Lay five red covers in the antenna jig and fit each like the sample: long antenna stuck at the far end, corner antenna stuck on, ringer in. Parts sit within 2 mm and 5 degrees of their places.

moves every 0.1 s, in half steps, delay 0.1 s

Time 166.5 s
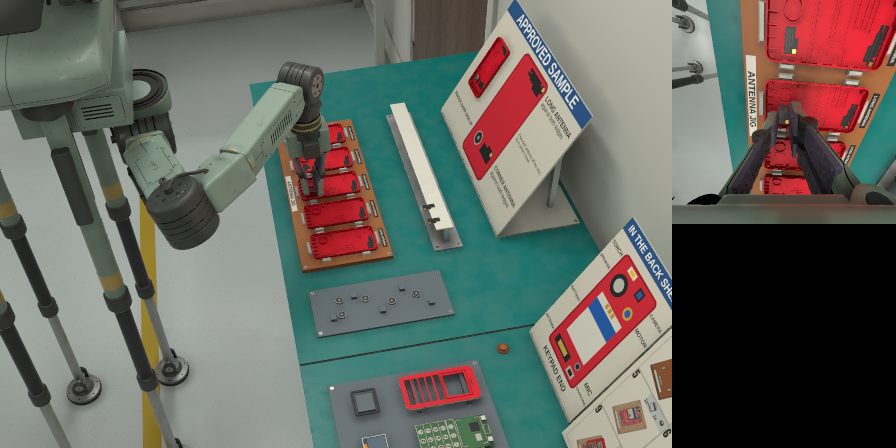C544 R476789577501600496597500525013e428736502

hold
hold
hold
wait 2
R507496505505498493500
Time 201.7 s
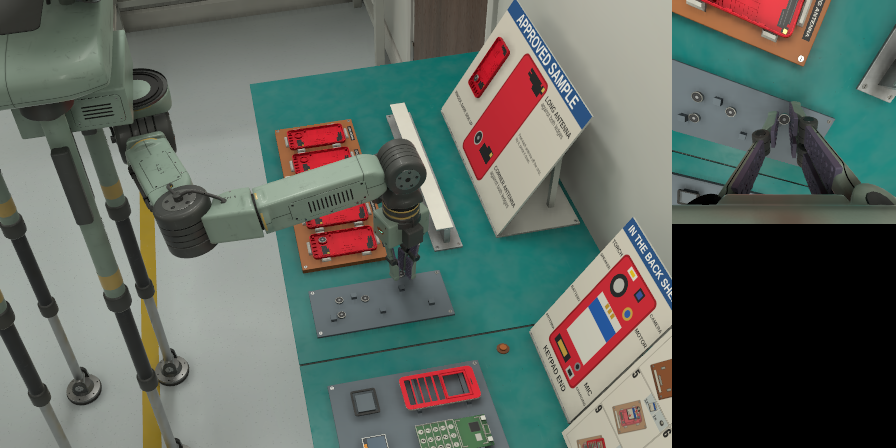C544 R518787515500600501586500551013e428740501

R431492581505516504500
R430494583505514504500
R431498581505514504500
R429500585506516502500
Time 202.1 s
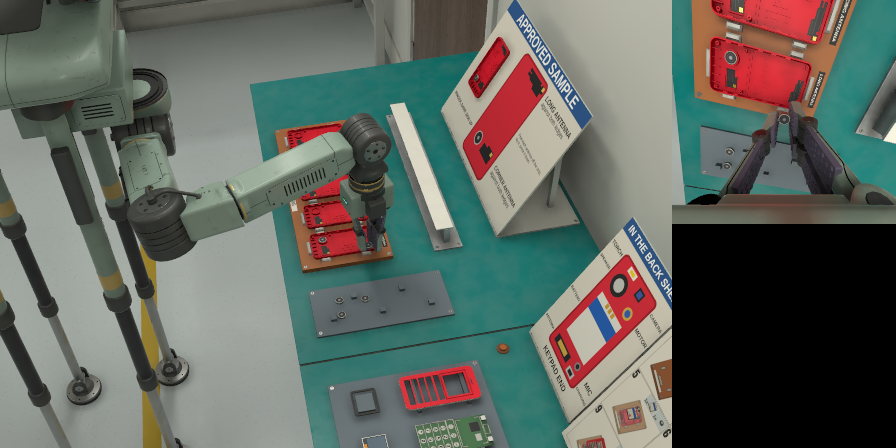C544 R502785534499600503592500539013e419738498

R432500584506516502500
R431502581506516502500
R435504576506516502500
R445508565506516502500
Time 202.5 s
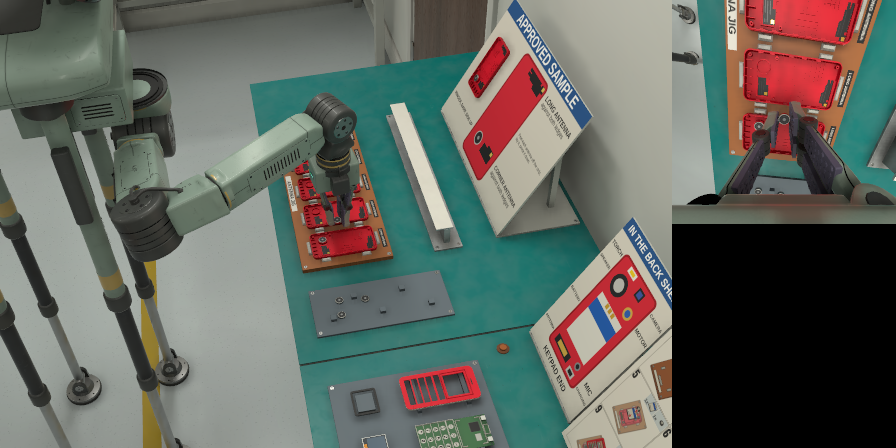C544 R487785552499600506596499528013e414737497

R458510551506516502500
R477514528
R492516512502506501500
R499512504
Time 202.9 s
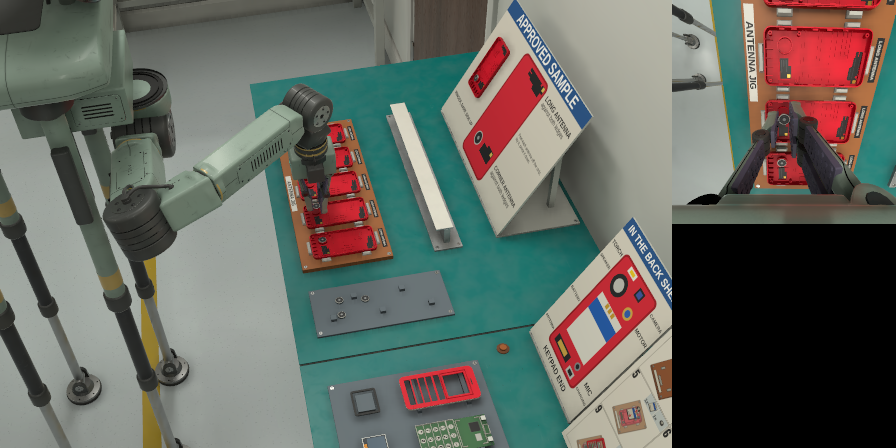C544 R478787562499600509598499519013e411736497

R499504502
hold
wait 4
R500502500
R500504500
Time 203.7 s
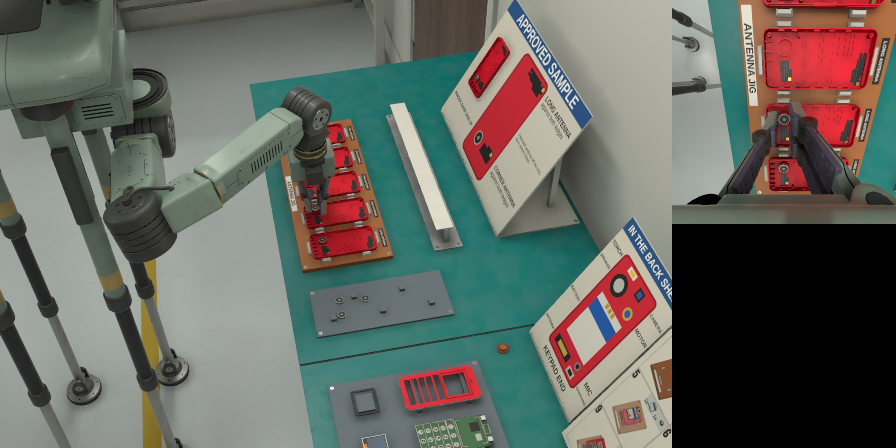C544 R478789563499600509598500517013e411737497

R500504500
R500502500500500500510
R500500500500500500505
hold
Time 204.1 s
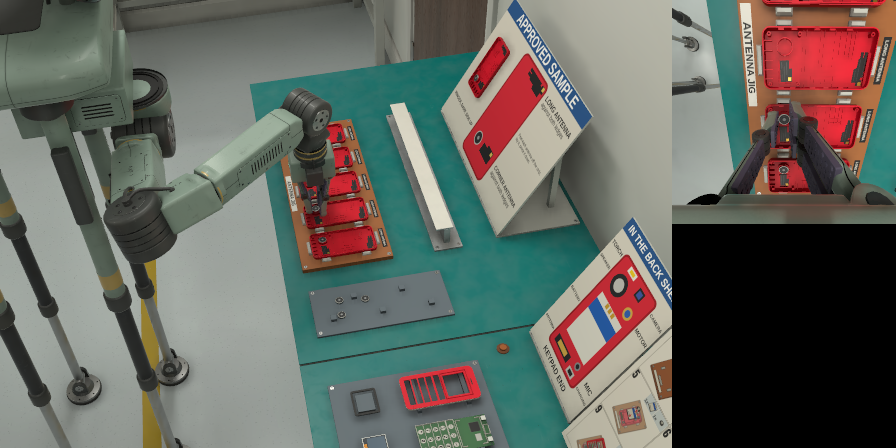C544 R478789563499600509598500517013e411737497

hold
hold
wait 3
R503490491499492502500
R509482476497486501506
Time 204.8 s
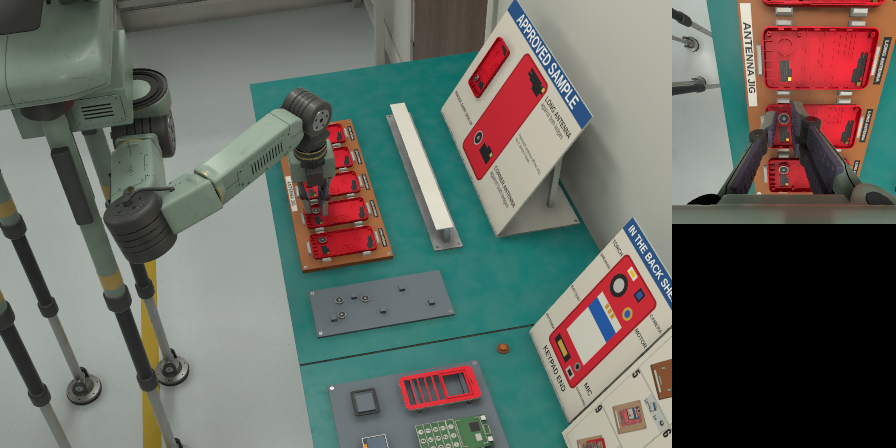C544 R478789563499600509598500517018e411737497

R520480450498480499500
R531484424496478499500
R538488405496476499500
R539492401496476499500
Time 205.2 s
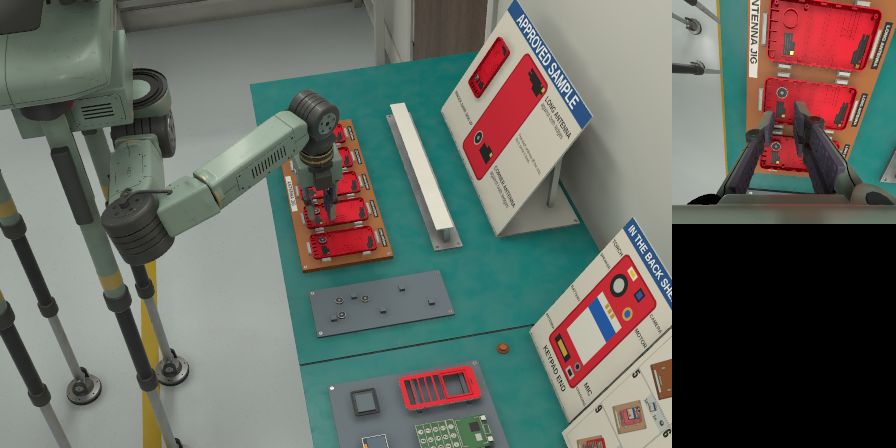C544 R481786555498600508596500528024e410738496

R542496400494476498500
R541498402494476498500e497484503
R543500398494474498500e498472506
R541500398494474498500e507484505
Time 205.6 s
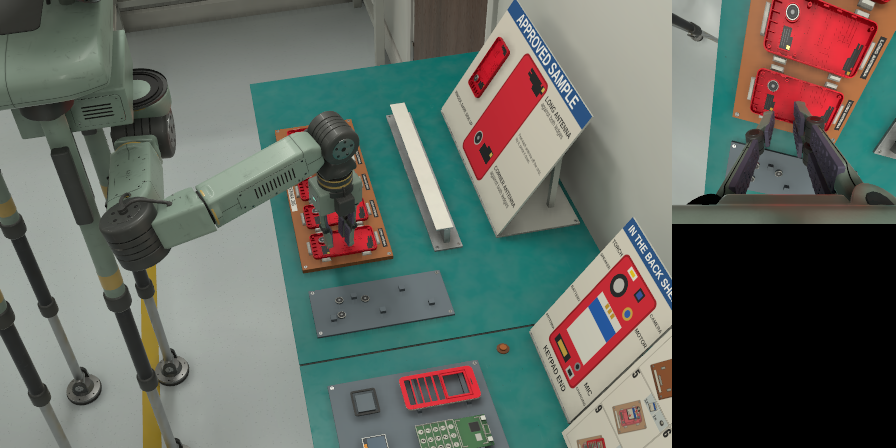C544 R490785532498600505589500547024e409739496

R541504402495474496500e512500502
R539508410495476496500
R529512430495476496500
R523514449495476496500
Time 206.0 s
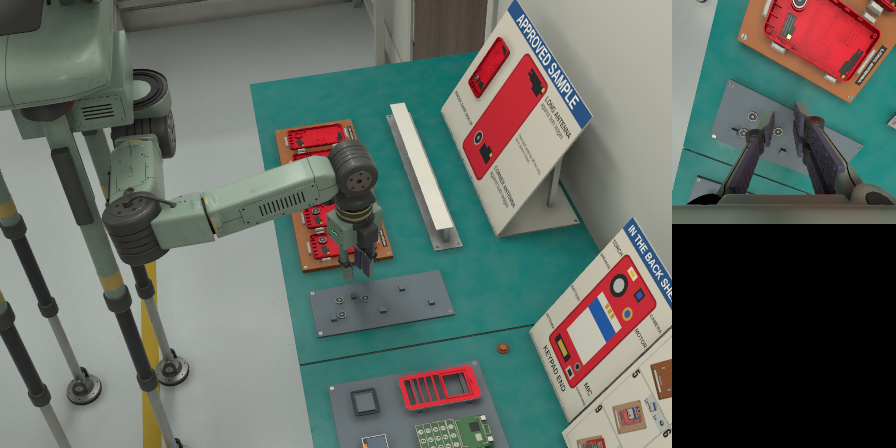C544 R498785512498600502579500562024e411738496

R511516474497484497500
R505516491
hold
hold
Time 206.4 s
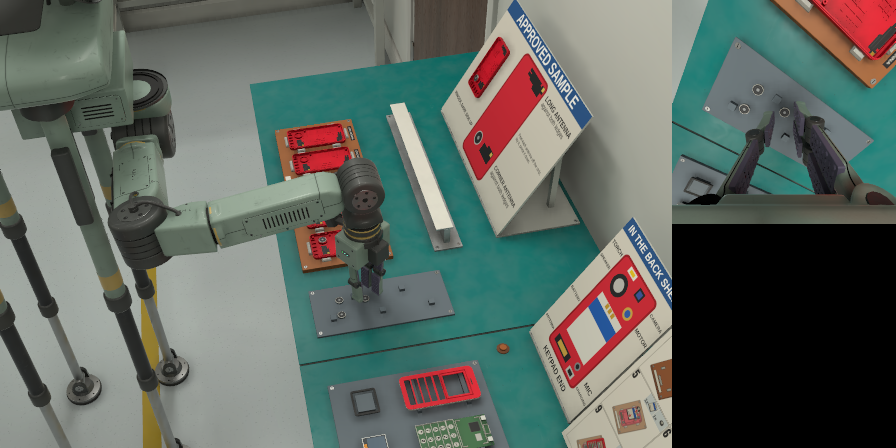C544 R501788505500600501571499571024e412741496

R500500500
hold
hold
R500508500
R500514500
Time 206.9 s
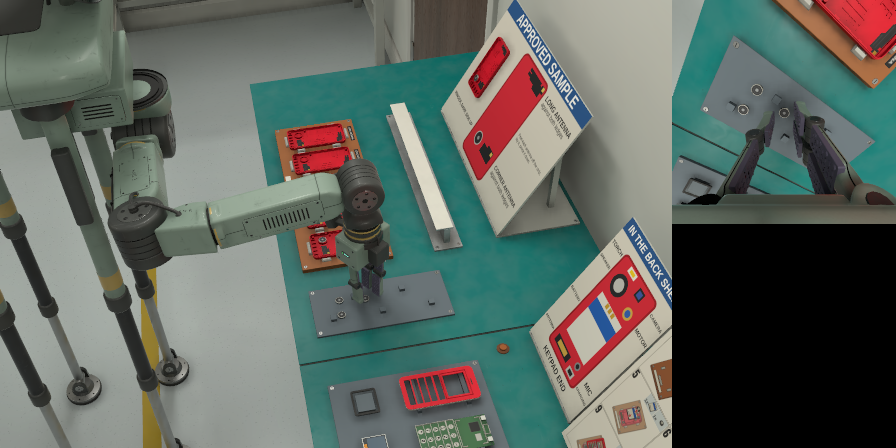C544 R501789505500600500571500571024e412741496

R500518500
R500516500
R500512500
R500506500
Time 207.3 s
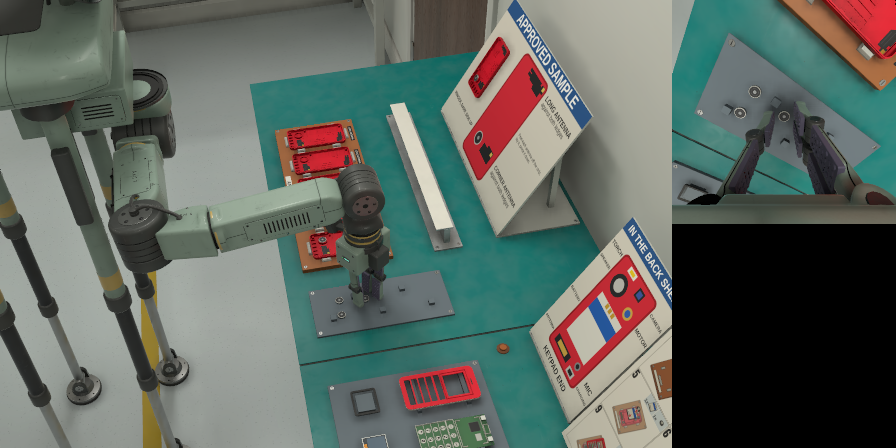C544 R501792505500600500571500571024e412742496

hold
R500504500500500500485
hold
hold
hold
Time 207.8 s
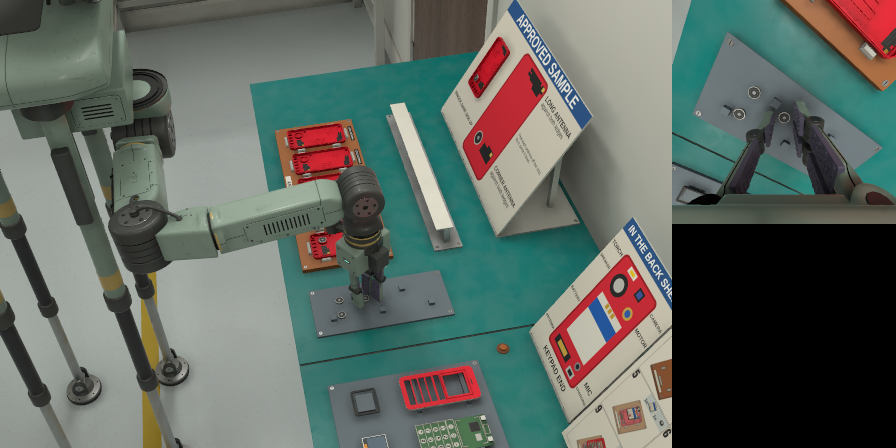C544 R501793505500600500571500571021e412743496

R500502500
hold
R500502500500500500495
hold
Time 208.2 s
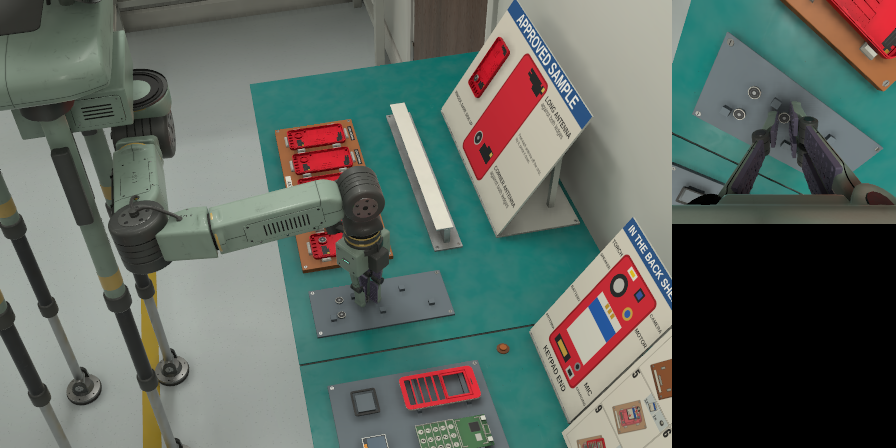C544 R501793505500600500571500571013e412743496

hold
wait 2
R499490504500502500500
R496478511499506502500
R487472536501512503500
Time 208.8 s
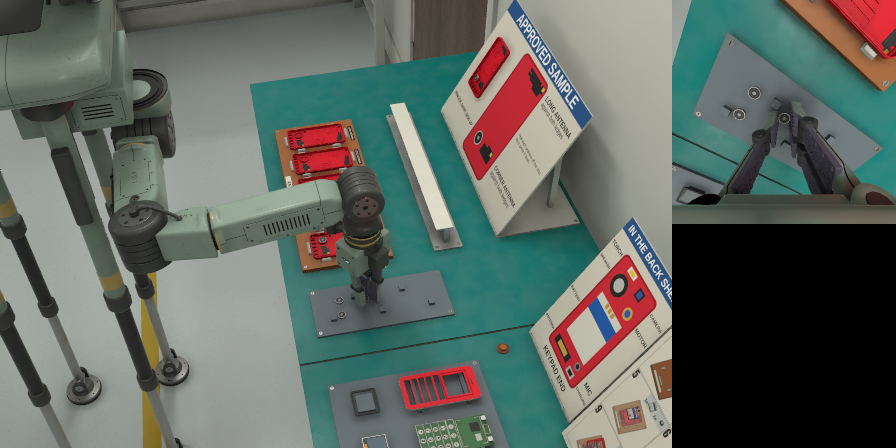C544 R501793505500600500571500571013e412742496

R478476562501516503500
R470482585502520501500
R466488594504520501500
R466492601506520502500
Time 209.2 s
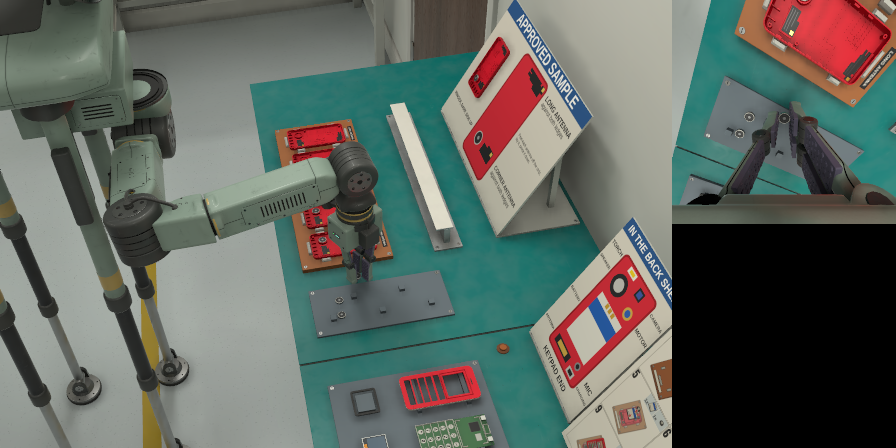C544 R498787514499600500577501564013e410738496

R466492601505518504500
R466494602503520503500
R465496604504520501500
R466498602506518502500
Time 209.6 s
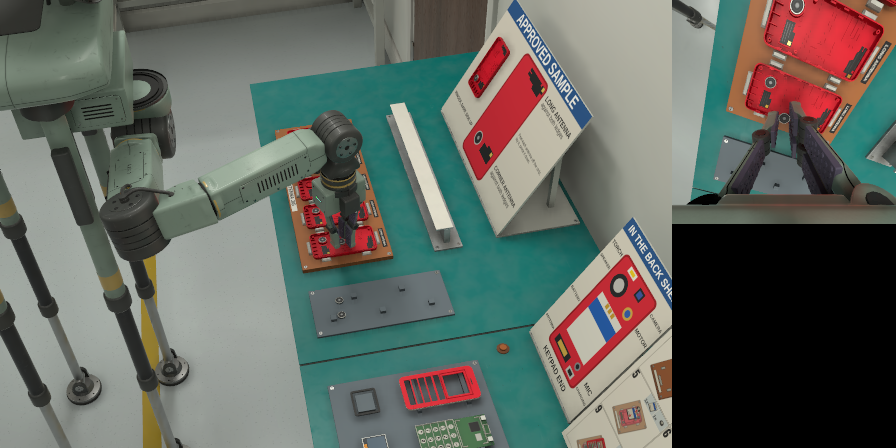C544 R490785537498600502587500550013e410735497

R464498602506518502500
R464498602506520502500
R466500602504520501500
R467504599504520501500
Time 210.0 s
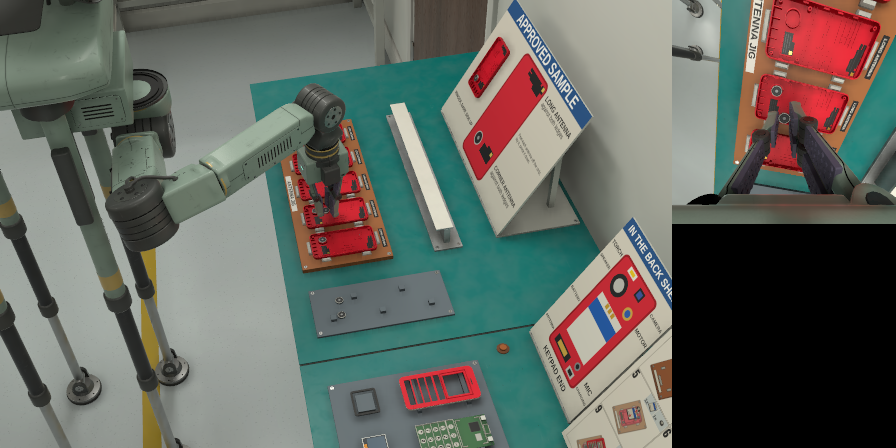C544 R483785556498600505592500539013e414732499

R468506595506520502500e536472519
R472506579506518502500
R480508561504518501500
R489514536504514499500
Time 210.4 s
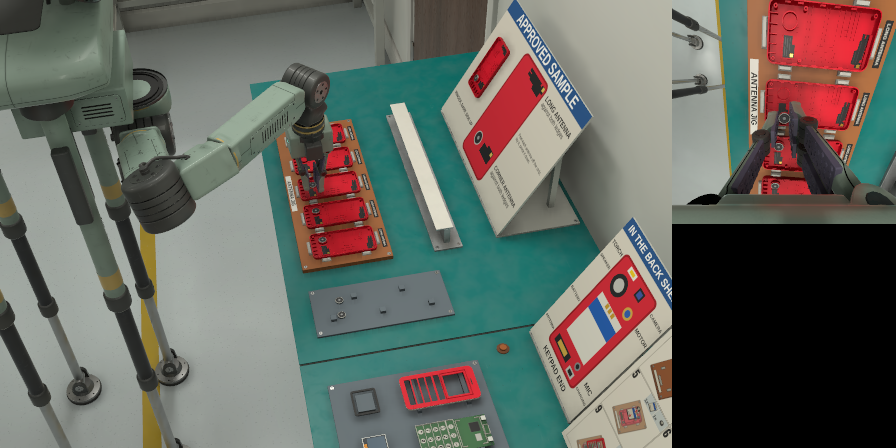C544 R476786578498600507597501524013e421726502

R495516515
R499510504
hold
R500500500500502500500
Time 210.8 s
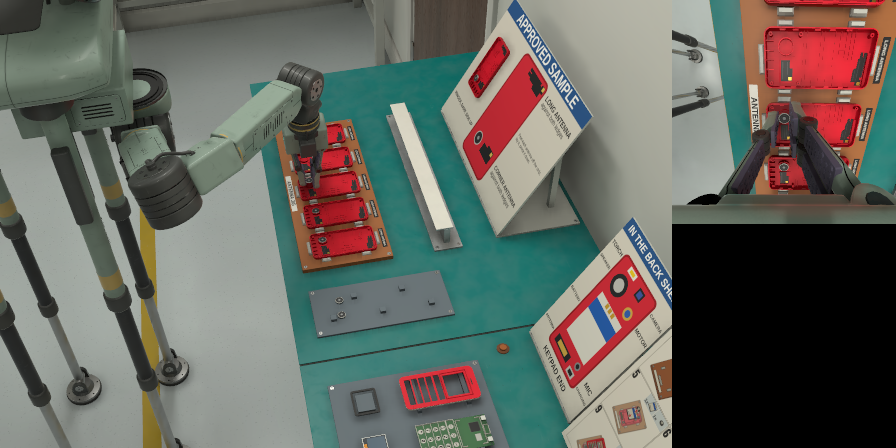C544 R474789583498600509598500518013e423725503

hold
R500500500500500500500
hold
hold
R500504500
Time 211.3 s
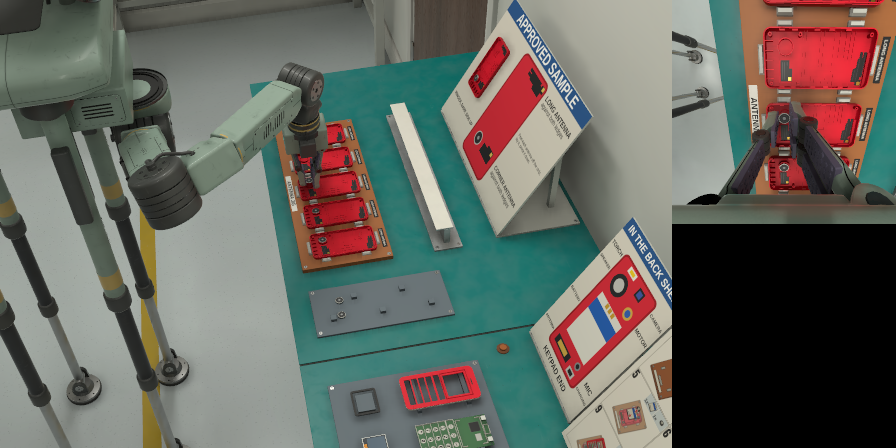C544 R474789583498600509598500517013e423725503

R500506500
hold
R500500500500500500510
R500500500500500500505
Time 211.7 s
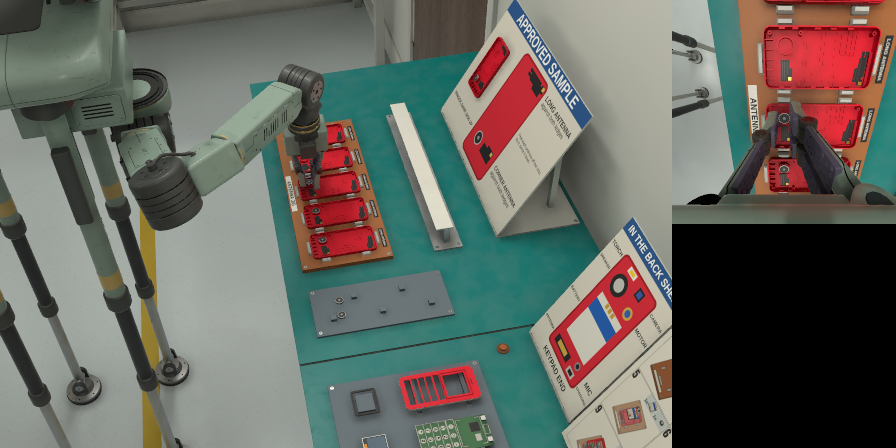C544 R474790583498600509598500517013e423726503

hold
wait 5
R502502501
hold
hold
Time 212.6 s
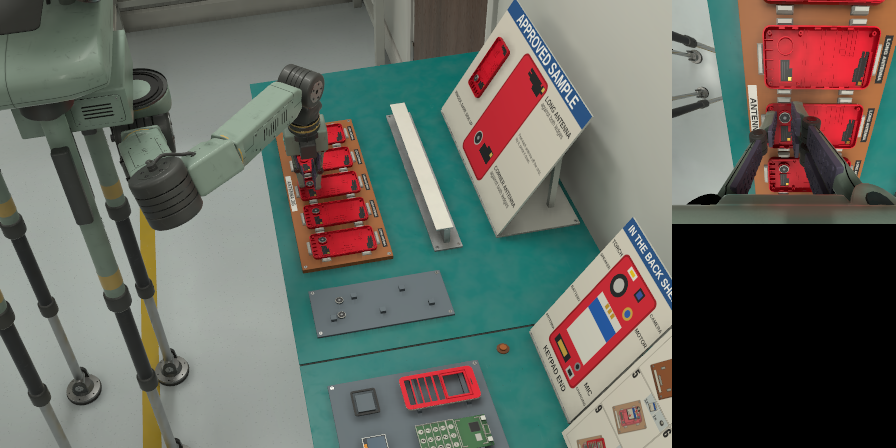C544 R474790583498600509598500517018e423726503

hold
R501502498
hold
R501500498
R502498501
hold
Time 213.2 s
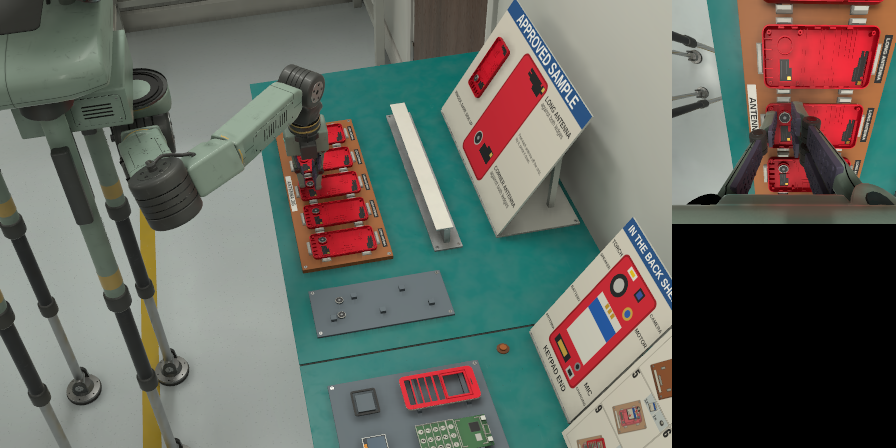C544 R474790583498600510598500517018e423726503

R500498500
hold
hold
hold
R501492490500508500500
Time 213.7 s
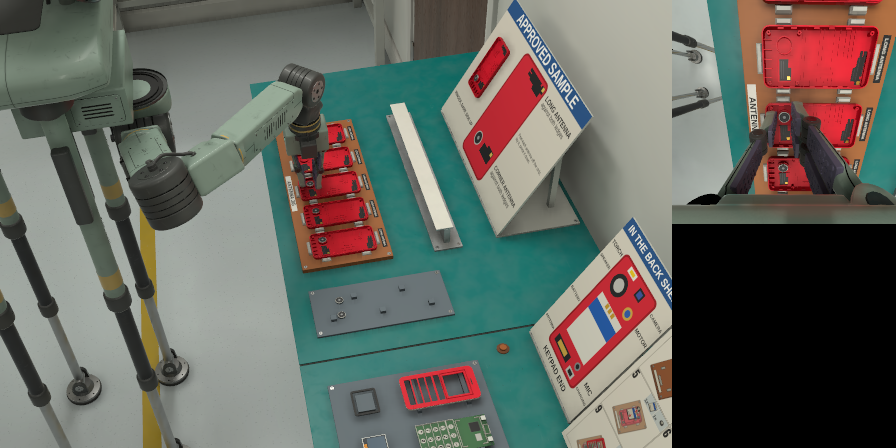C544 R474789583498600509598500517018e423726503

R505482474498516499510
R511482446498522499500
R514486418497526501500
R519490399497530501500
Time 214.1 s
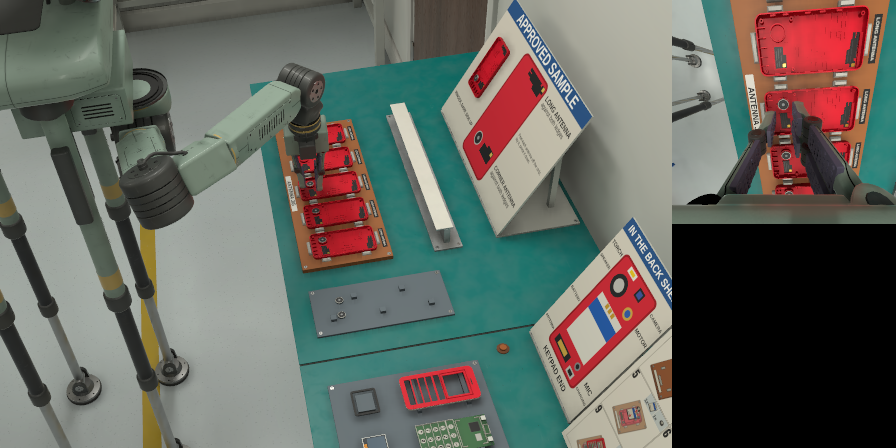C544 R475787577500600509600500508023e418725502

R519492392496530501500
R519494392496528501500
R519496392496528501500
R521498393496528501500
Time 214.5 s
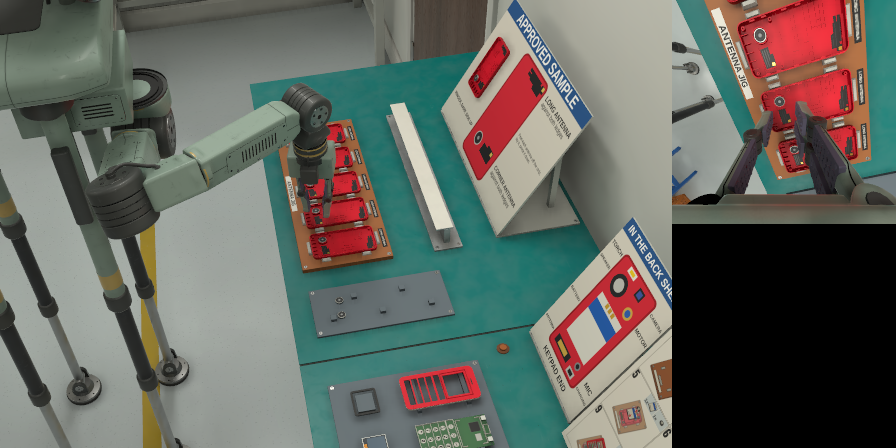C544 R479785558500600507599500489028e405726499

R521500393496528501500e468496499
R519500392496528501500
R519500392496528501500
R520502390496528501500
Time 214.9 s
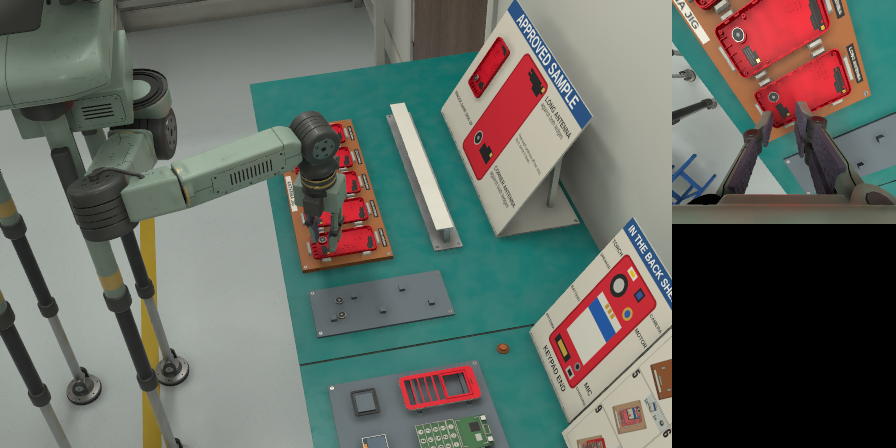C544 R484784532501600505594501466028e398727498

R521504393496528501500
R520506397496528501500
R520506401496530501500
R515508422496528501500
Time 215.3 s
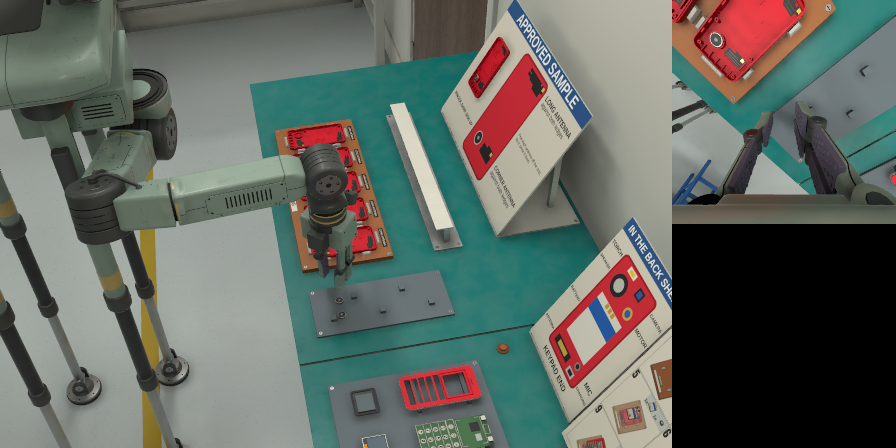C544 R487785512501600503586501449028e397728498

R512512443495526502500
R506516470496518501500
R503516491498508499500
R500510500
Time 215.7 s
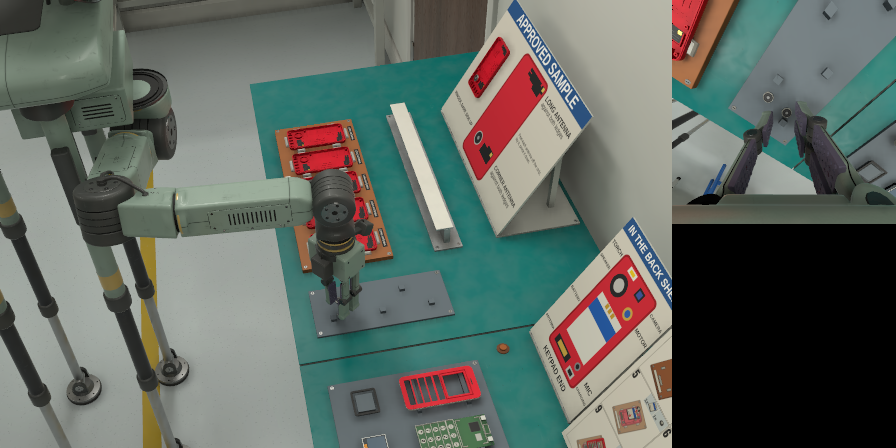C544 R490787496500600500574501433028e400729498

hold
hold
hold
hold
R501508503500496500500
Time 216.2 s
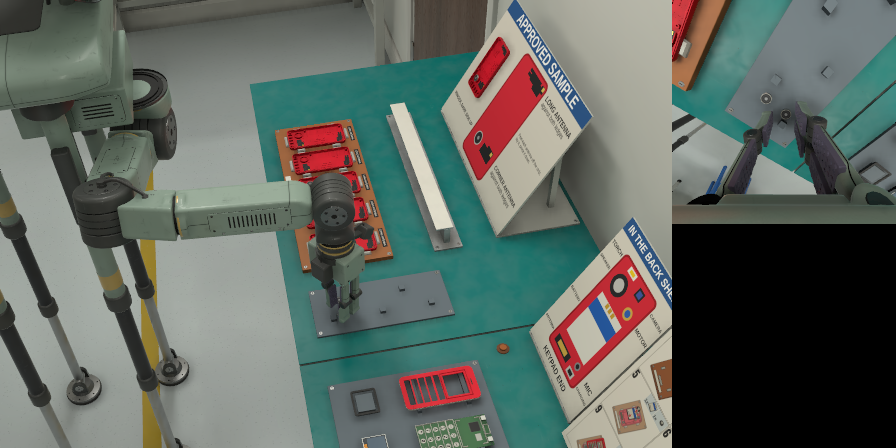C544 R490789496500600500574500432028e399729497

R501514503500492500500
R502518501500492500500
R500516500
R500512500
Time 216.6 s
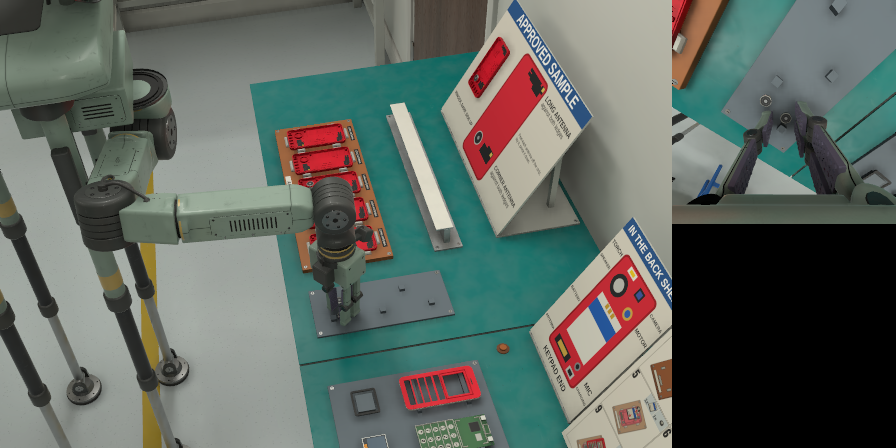C544 R490792497500600500576500436028e400731497

R500506500
hold
R500504500500500500481
hold
hold
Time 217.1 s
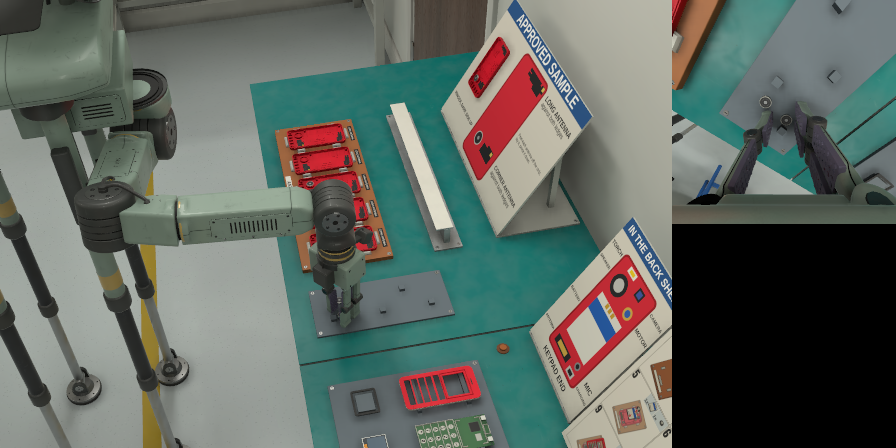C544 R490792497500600500577500436028e400731497

hold
hold
hold
hold
